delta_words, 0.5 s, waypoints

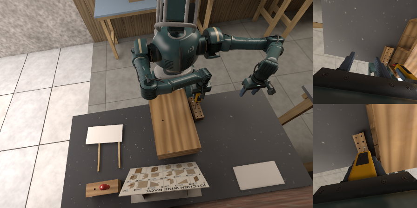R 193 891 533, 0 100 -1, -99 0 -12, 42. L 441 792 479, -2 100 -1, -99 -2 -14, 58. Base. Camera 1105, -7 87 48, 100 8 0

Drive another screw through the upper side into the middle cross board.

R down 9 near 4 close 10 L right 0
